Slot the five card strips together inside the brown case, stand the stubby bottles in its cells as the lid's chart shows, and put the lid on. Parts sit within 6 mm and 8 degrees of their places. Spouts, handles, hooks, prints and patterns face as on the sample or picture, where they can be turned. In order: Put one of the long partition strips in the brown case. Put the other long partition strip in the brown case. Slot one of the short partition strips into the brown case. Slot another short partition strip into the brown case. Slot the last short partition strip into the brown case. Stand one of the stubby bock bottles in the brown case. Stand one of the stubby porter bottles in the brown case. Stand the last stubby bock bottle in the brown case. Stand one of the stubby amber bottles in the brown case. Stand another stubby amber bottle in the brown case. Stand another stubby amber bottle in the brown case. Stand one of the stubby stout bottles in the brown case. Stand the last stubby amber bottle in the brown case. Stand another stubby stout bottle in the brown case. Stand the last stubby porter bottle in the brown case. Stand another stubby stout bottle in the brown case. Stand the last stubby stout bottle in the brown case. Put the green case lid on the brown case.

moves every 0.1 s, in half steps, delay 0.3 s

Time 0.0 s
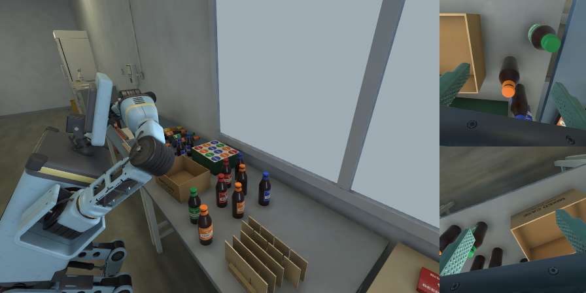C525 R415592445499600500449500586110e450566383 L400611532499600499450500587110e332580556

hold
R500496500 L500496500
R498490499e507508512 L500488500e507508504
R498478499e511508522 L498478499e512510508
R500470500e509498521 L500470500e513500506
R500462500e504486516 L500462500e512488501
R498454499e499476512 L498454499e511482499
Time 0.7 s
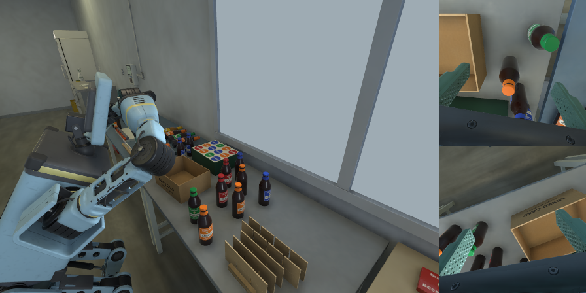C525 R415590445499600500449500586110e450567384 L400609531499600500450500587110e332580556

R498448499501500498500e494466507 L500448500501500498500e513478497
R500450500e492458500 L500450500e511474497
R500456500e493458496 L500456500e505468495
R500462500e495462495 L500462500e501466496
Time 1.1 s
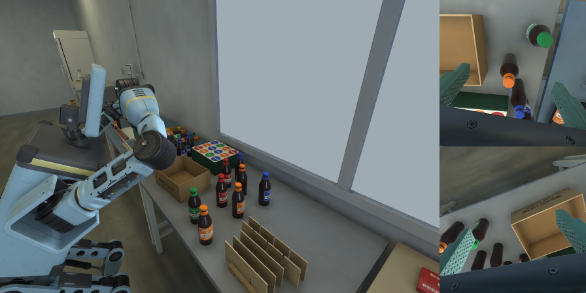C525 R415581445499600500449500586110e451564387 L400600532500600500450500587110e335578557

R500462500e495460495 L500462500e501462496
R500458500e493456494 L500458500e499458496
R500456500e493456496 L501456498e500456494
R500458500e495460497 L501458498e499458496
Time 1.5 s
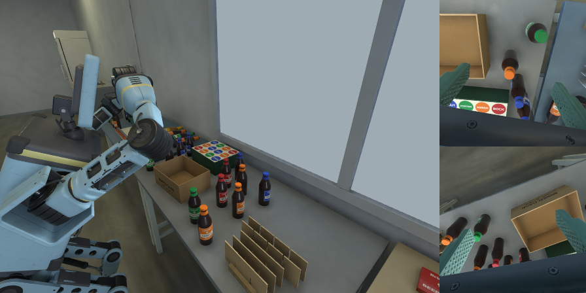C525 R414571445500600500449500586110e449555387 L400590531500600500450500587110e336572556

R500454500e493456496 L500454500e497454495
R500456500e493454494 L499454502e495454495
R498454499e493454494 L498454499e497454495
R500454500e491454494 L498454499e498454493
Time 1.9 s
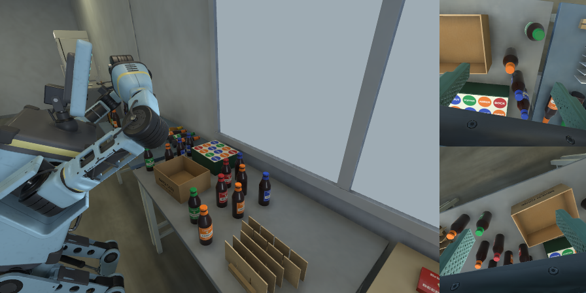C525 R414562445500600500449500586110e448546386 L400580531500600500450500587110e336562555

R500458500e493458496 L500458500e498458493
R499458498e493460496 L500458500e498458493
R498456499501500498500e491458494 L500456500501500498500e496456493
R500458500e491458494 L501458498e496458493
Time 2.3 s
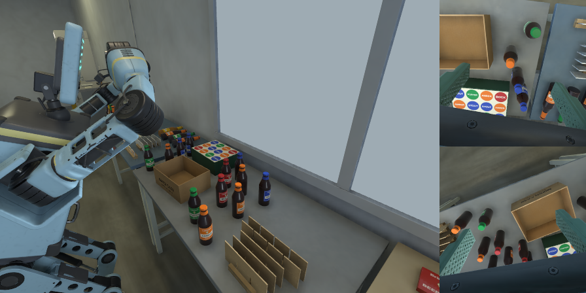C525 R414552445500600500449500586110e446535385 L400570531500600500450500587110e335552553

R500458500e489456493 L501458498e496456491
R500458500e488456491 L500458500e497456489
R502462501e488460491 L499462502e497460489
R502470501499500502500e488464491 L501470502499500502500e495462486
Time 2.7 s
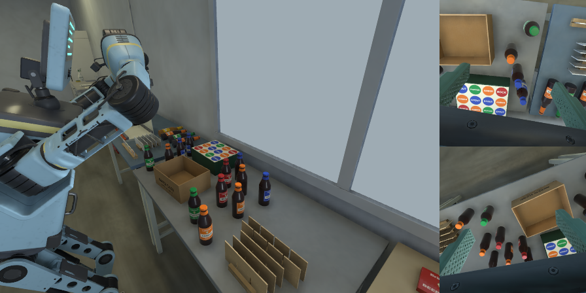C525 R414542445501600500449500586110e444527384 L400561531501600500450501587110e335543552

R504480501e489470489 L502480501e493466488
R505492503499500502500 L504494501499500502500e496482491
R505502503 L503506503
hold
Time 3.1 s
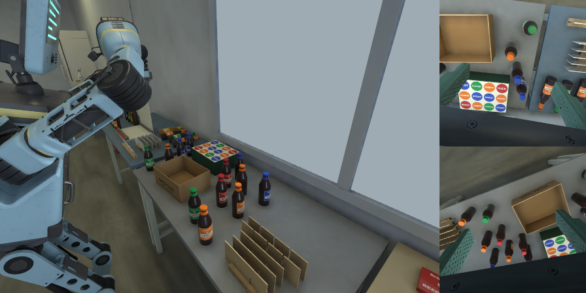C525 R414535445500600500449500586110e441517383 L400553531500600500450500587110e334534549

hold
hold
R497496497500500500500 L499494498500500500500
B501500501
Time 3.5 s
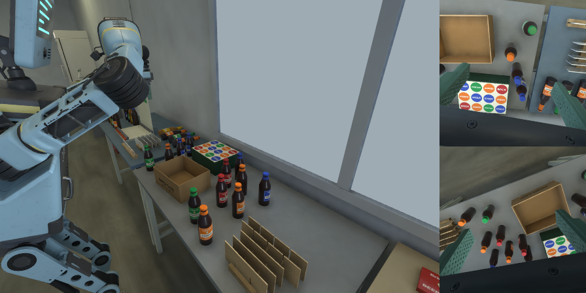C525 R415535446499600500450500586110e440516381 L400554532499600499450500587110e333532548

R500498500 B509498504
B522495509
B537493514
B549491518
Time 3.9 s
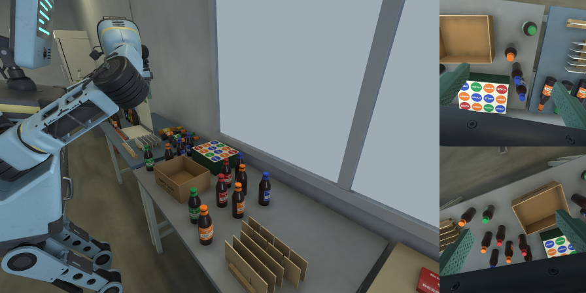C525 R415535446499600500449500586110e440515382 L400553532499600500450500587110e334532548

B556489521
B558489523
B555489522
B548491519
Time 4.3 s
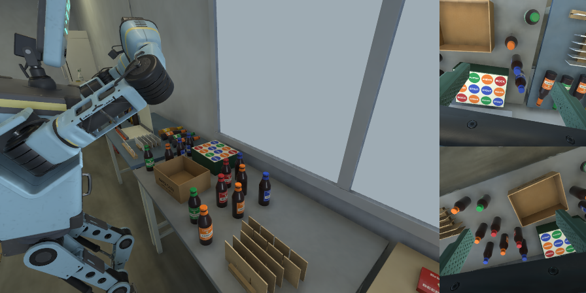C525 R430535455499600500446500584110e455515391 L411553541499600500446500584110e342532553

B538493515
L494498498 B524495510
B510498504
hold
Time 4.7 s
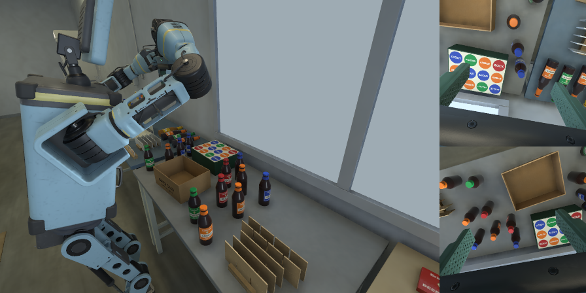C525 R450535470499600499440500580110e479515407 L426554554499600499441500581110e356532562

hold
hold
hold
hold
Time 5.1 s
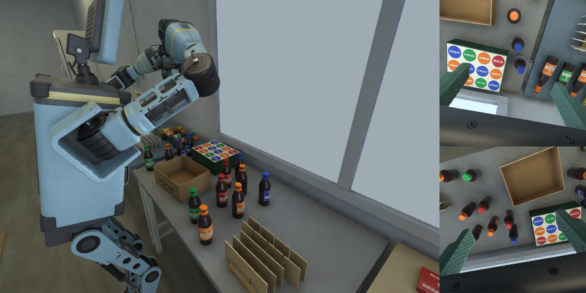C525 R453535472499600499440500580110e485515412 L427553556499600499440500580110e360532564

hold
hold
R498500499 L498500499
L502502499
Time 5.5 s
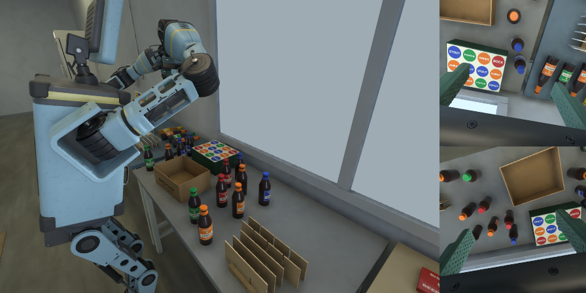C525 R453535472499600499440500580110e485515412 L428554556499600499440500580110e359532564

L505504497496500499500
L506504491495500497500
L508504486491498494500
L512506478488496492500e493502502
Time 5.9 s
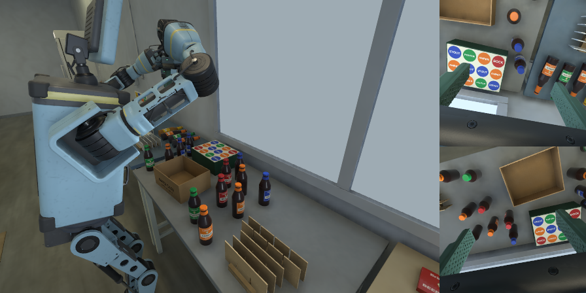C525 R453535472499600499440500580110e485515412 L428554556499600499440500580110e359532564

L516508473486496490500e491500502
L519508470482496489500e493504502
L520506464478496488500e491508504
L522508458475492487500e495510505
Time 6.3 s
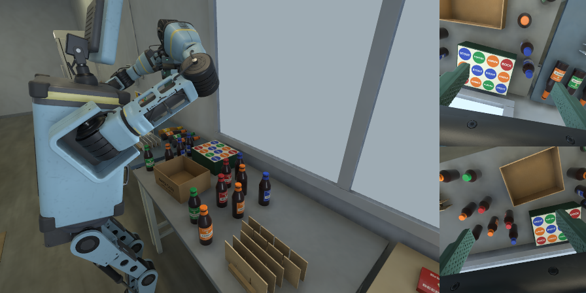C525 R453535472499600499440500580110e485515412 L430555552504600492439509578110e359533565

L525502453471490486500e488510505
L527498447467490485500e488510505
L526496443462488486500e488512505
L526490441458484488500e488514505
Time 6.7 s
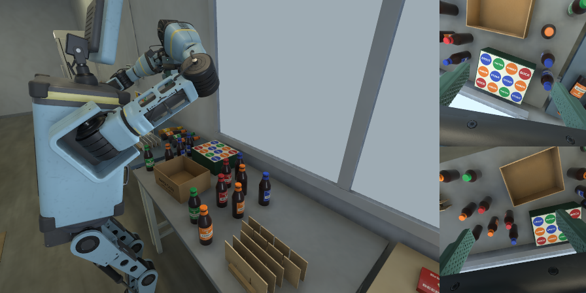C525 R453535472499600499440500580110e485516412 L435557544514596476437528572110e357535565

L526480441456482488500e486514505
L526476443451480491500e484516506
L525466445446478492500e482514505
L528462450443474495500e482518505
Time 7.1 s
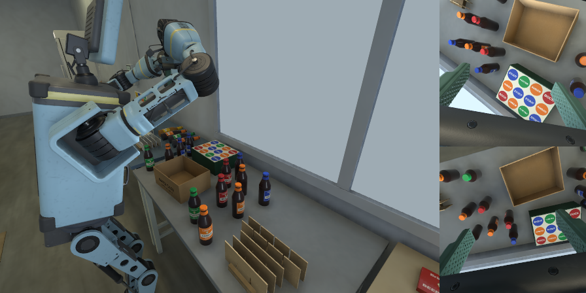C525 R453535472499600500440500580110e485515412 L441555531527583452434553553110e355537566

L528450458441472496500e482516505
L528448466435470501500e482518505
L529444479432468504500e480518505
L531440492432466506500e478516504
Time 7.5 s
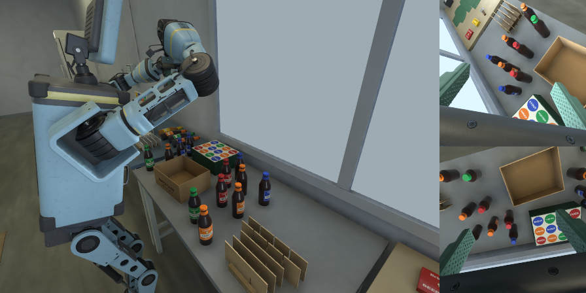C525 R453535472499600500440500580110e485515412 L447547520542557430431570516110e352540567

L531446506428466512500e478518504
L533450523425464515500e478518504
L533454538425462517500e479516502
L533468553424462521500e477518502
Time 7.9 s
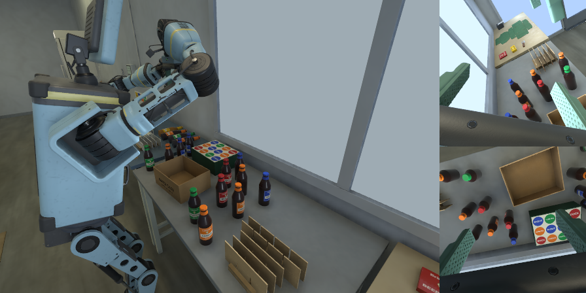C525 R453535472499600500440500580110e485515412 L453535516560521423430562463110e348543568

L532480567423462523500e477516502
L529500576424460527500
L525518583423460531500
L520532588423458531500
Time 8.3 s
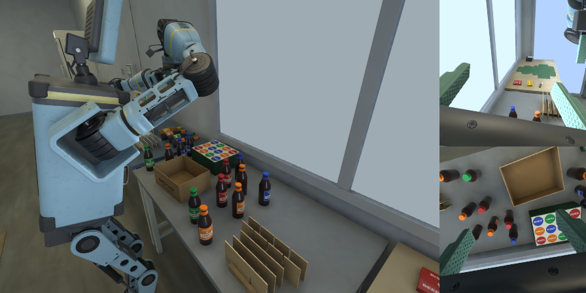C525 R453535472499600500440500580110e485515412 L460527526579491440442518421110e343547569

L513554590425458533500
L505570590428458534500
L495586586432458537500e475512500
L485598579434458538500e480514499
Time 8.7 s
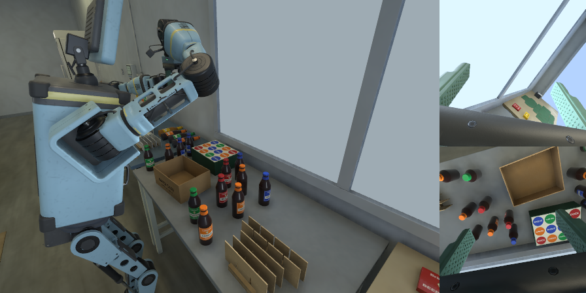C525 R453535472499600500440500580110e485515412 L465532544596486475471458414110e338550569

L473608569436458539500e480512499
L463614560440456540500
L453616550443458541500
L444610539448460540500
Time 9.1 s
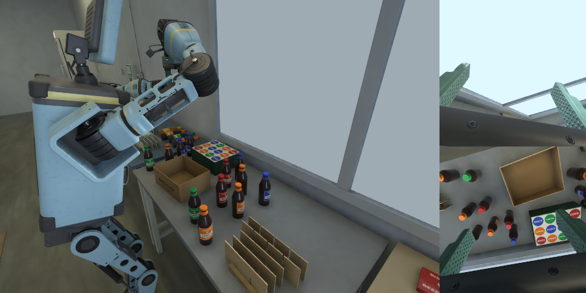C525 R453535472499600500440500580110e485515412 L463552562599509508512418445110e333553569

L434608528452460541500
L429604516456462542500
L426596507460464541500
L425586500462466540500
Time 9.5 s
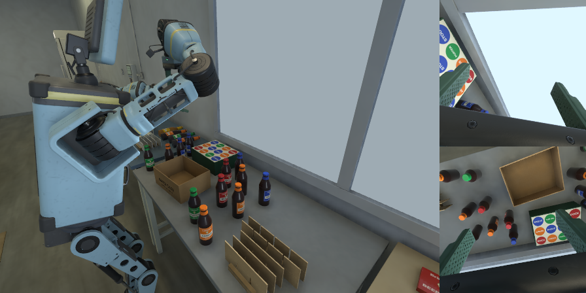C525 R453535472499600500440500580110e485515412 L451576572585545526548413491110e329554569

L425574494467470539500
L425564488469474537500
L426556484474476534500
L430546483477478531500
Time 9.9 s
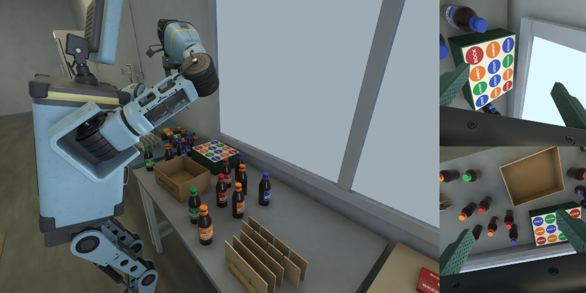C525 R453535472499600500440500580110e485515412 L435596572560575528569434531110e326555568

L437536481480480530500
L443530480482484528500
L449524482485486525500
L457518484488488520500
